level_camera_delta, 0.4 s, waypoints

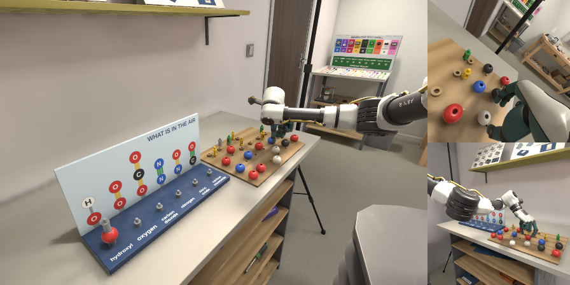R 266 435 874, 0 100 -1, 66 0 75, 42, tips 15 18 125, 24 75 125, 6 76 125, -10 40 66, -22 39 60. Base. Camera 520, -1 46 89, 100 2 0

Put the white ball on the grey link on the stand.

R501555501500500500501t500500500i500501500m500500500r500500500l500500500 B500500500
